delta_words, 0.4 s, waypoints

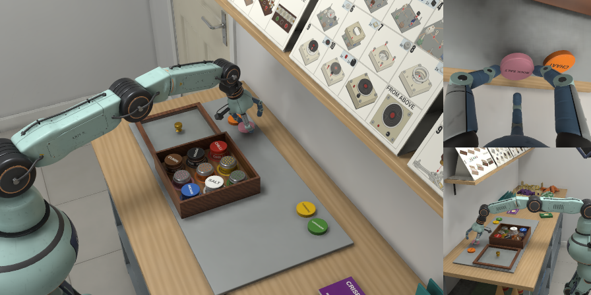R 45 1135 1564, 30 93 21, -9 -19 98, 64, tips 0 -39 145, 31 21 150, -37 22 147. Base. Camera 2052, -3 62 78, 100 5 0

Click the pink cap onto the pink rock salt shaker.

R left 18 up 63 near 25 cw 3 close 15t500506499i494491498m500500499 B500500500
